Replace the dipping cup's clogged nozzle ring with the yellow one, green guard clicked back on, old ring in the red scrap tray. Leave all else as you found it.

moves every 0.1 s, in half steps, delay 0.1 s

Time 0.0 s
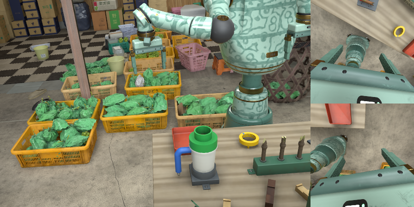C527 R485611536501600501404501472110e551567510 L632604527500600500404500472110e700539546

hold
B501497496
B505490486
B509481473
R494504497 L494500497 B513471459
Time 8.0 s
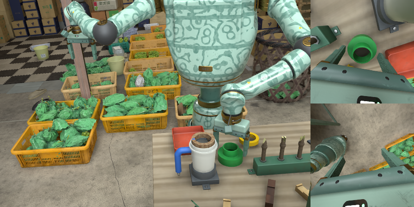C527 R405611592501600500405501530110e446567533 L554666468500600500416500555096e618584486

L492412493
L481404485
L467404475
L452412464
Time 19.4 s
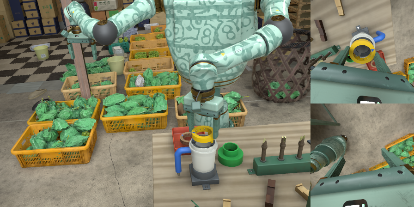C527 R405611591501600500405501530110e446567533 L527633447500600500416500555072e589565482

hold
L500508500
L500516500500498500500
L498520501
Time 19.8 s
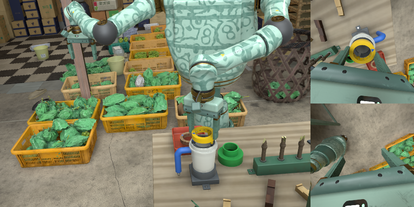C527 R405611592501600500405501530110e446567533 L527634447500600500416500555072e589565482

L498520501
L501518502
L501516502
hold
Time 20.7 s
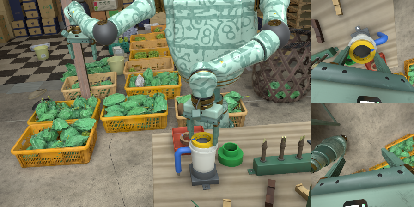C527 R405611592501600500405501530110e446567533 L527639447500600500416500554072e587568483

hold
L500500500
L500486500
L501462502
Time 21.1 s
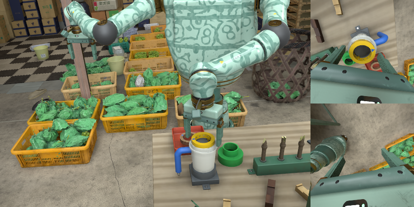C527 R405611592501600500405501530110e446567533 L527639447500600500416500554096e587568483

L514448509
L535452525
L560474541
L579504556
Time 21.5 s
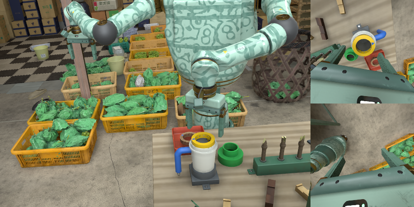C527 R405611592501600500405501530110e446567533 L530631450500600500416500554096e594563480

L583534561
L578558559502502499500
L566576549
L552590539
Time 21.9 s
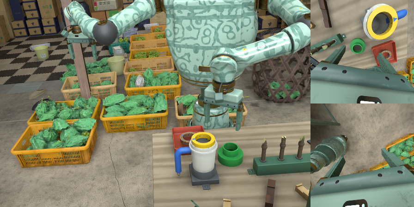C527 R405611592501600500405501530110e446567533 L546637461500600499416500555096e614565479

L534590527
L517578516
L507552505
L503522501
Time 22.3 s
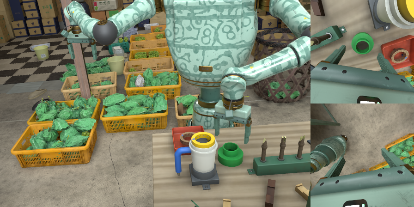C527 R405611592501600500405501530110e446567533 L554655467500600500417500555096e620576483

L500504500
hold
hold
L498518501
L496536502
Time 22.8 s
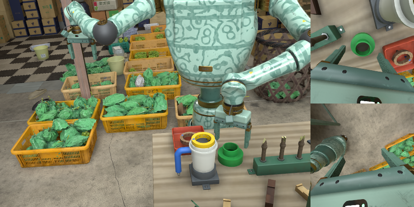C527 R405611592501600500405501530110e446567533 L554658468500600500417500555096e620577484

L499540503
L500534500
L501522502
hold
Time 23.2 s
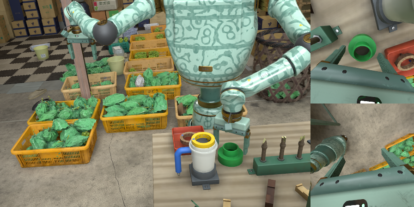C527 R405611591501600500405501530110e446567533 L554666468500600500417500555096e617582485

hold
L500498500
L500498500500498500460
L500500500500498500460
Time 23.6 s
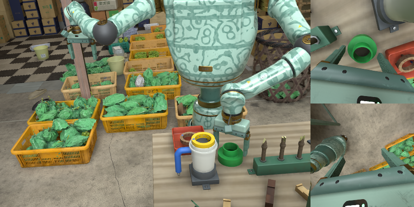C527 R405611592501600500405501530110e446567533 L554667468500600500417500555096e617582485

L500500500500500500460
L500498500500502500460
L501498502500500500460
L501500502500500500490
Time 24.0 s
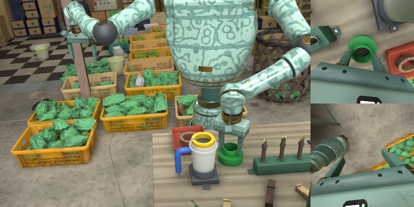C527 R405611592501600500405501530110e446567533 L554667468500600500417500555054e617582485

L500496500500500500490
L500474500500500500490
L500446500e513464486
L499418498e516448483
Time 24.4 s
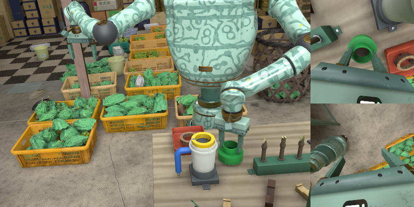C527 R405611591501600500405501530110e446567533 L554663468500600500416500555054e618581485

L498398496e515440481
L492388493
L486388491
L478390484
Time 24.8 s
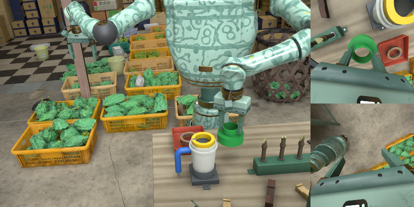C527 R405611592501600500405501530110e446567533 L552642466500600500416500555054e621569481

L471394479
L459400469
L448412460
L433438449
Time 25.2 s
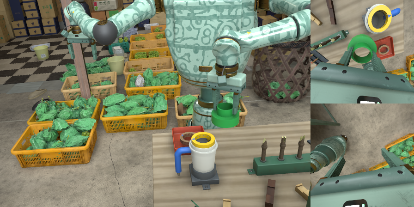C527 R405611592501600500405501530110e446567533 L545620461500600500416500555054e616556478

L423468443
L428512447
L442548458
L467560475
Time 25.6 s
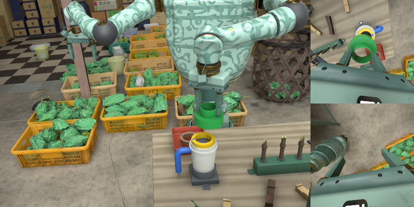C527 R405611592501600500405501530110e446567533 L530616450501600501416500555054e597553478

L486552489
L499532498
hold
L501502502
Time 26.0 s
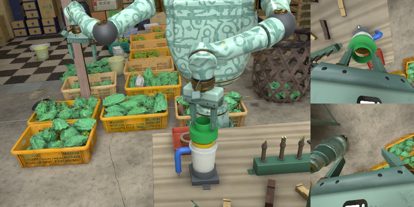C527 R405611591501600500405501530110e446567533 L527625447500600500416500555054e590560481

hold
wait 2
L500516500500502500500
L497532499
L498536501
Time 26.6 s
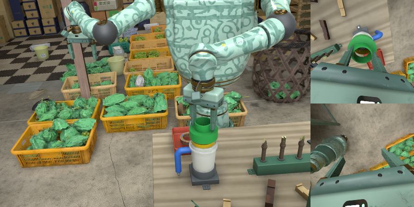C527 R405611592501600500405501530110e446567533 L527627447500600500417500555054e590561481

L500532500
L502530499
L501528502
L501526502
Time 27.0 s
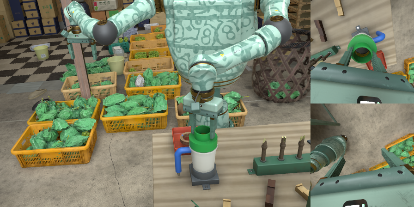C527 R405611592501600500405501530110e446567533 L526634447500600500417500555054e588565482

L500528500
L500514500
L502498499
L502496499
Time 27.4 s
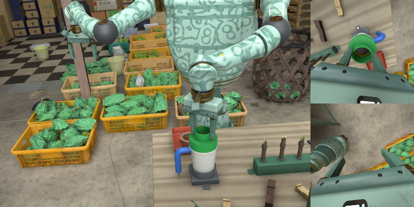C527 R405611592501600500405501530110e446567533 L527634447500600500417500555054e588565482

L500494500
hold
hold
L500494500500500500526
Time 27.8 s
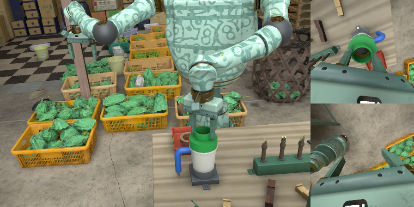C527 R405611592501600500405501530110e445567533 L527634447500600500417500555054e588565482

hold
hold
hold
L501498502
L501482502
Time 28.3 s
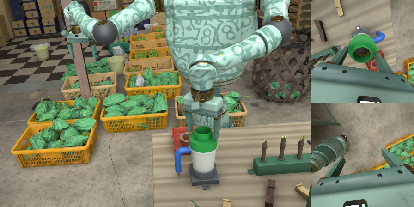C527 R405611592501600500405501530110e445567533 L526633447500600500417500555080e588565482

L503462501
L512448501
L522446504
L548452509
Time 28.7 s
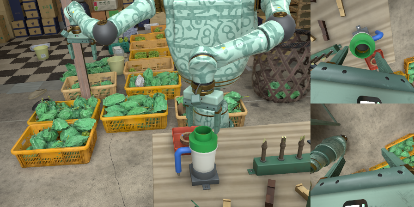C527 R405611592501600500405501530110e446567533 L527626447500600500417500555080e591561480

L570462513
L581476517
L580486515e582480498
L563492513
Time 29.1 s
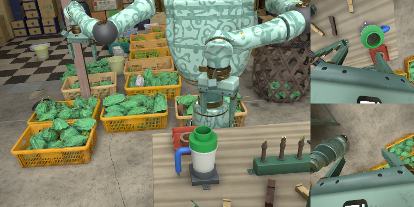C527 R405611591501600500405501530110e445567533 L540618450500600499417500555080e607556478

L543496509
L523500506
hold
hold
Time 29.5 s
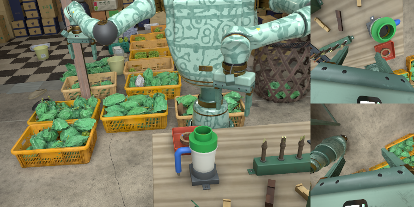C527 R405611592501600500405501530110e446567533 L550617451500600500417500555080e617554478

hold
hold
hold
hold
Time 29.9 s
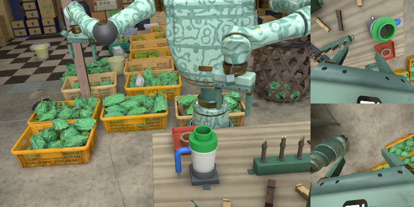C527 R405611592501600500405501530110e446567533 L550617452500600500417500555080e617554478

hold
hold
hold
hold
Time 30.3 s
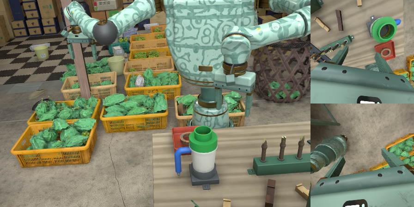C527 R405611592501600500405501530110e446567533 L550617452500600500417500555080e617554478

hold
hold
hold
hold
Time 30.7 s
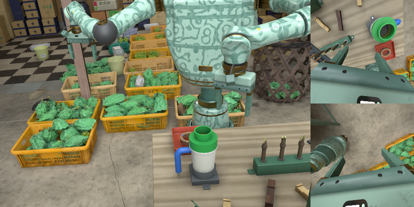C527 R405611592501600500405501530110e446567533 L550617452500600500417500555080e617554478

done
